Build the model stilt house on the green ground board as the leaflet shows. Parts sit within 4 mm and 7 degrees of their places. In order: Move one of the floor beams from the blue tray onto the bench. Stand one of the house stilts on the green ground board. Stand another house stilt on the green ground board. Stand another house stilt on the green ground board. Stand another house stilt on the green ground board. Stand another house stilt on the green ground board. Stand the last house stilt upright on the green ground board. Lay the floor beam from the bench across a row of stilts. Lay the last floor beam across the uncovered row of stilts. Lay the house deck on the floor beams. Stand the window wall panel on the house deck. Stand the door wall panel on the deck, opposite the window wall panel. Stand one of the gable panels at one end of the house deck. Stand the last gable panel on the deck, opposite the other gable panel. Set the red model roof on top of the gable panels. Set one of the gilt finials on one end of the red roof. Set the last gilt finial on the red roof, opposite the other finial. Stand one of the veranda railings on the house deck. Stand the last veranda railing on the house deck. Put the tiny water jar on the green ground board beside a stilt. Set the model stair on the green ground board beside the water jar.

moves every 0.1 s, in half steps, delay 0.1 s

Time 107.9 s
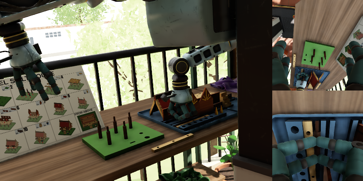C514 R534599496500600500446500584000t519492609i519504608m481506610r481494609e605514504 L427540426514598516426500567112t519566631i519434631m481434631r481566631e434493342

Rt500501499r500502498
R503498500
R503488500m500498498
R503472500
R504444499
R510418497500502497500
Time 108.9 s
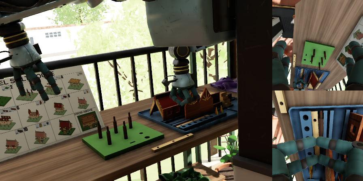C514 R539582495505600499448503585000t519491609i519504608m481506609r481493609e609508506 L427540426514598516426500567112t519566631i519434631m481434631r481566631e434493342

R624476474488520455500r500501499
R635502471486522452500
R626526473486522455500t500501499
R610538476485518460500m500499499
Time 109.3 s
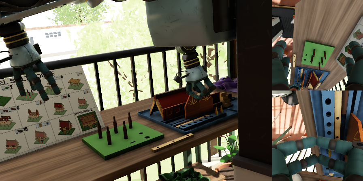C514 R558579491526596492459519589000t519491609i519504608m481506609r481493609e614502506 L427540426514598516426500567112t519566631i519434631m481434631r481566631e434493342

R582538483488514471500
R558528488492510478500i500499499
R533514493
hold
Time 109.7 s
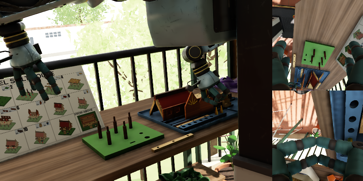C514 R570584489540590484470530591000t519491609i519504608m481506609r481493609e617501504 L427540426514598516426500567112t519566631i519434631m481434631r481566631e434493343

hold
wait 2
R502500499t500500501i500499500
Rt500490510i500511512m500510511r500490511
Rt500466520i500541523m500542522r500458522
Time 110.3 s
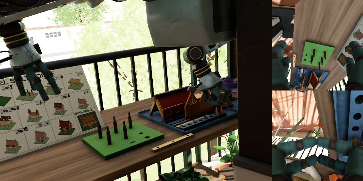C514 R572584488542589483471531591000t519491609i519504608m481507609r481493609e617501504 L427540426514598516426500567112t519566631i519434631m481434631r481566631e434493343

R502500499t500440516i500575513m500570515r500427513
Rt500431499i500572500m500576496r500426497
Rt500446485i500557484r500444483
Rt500471484
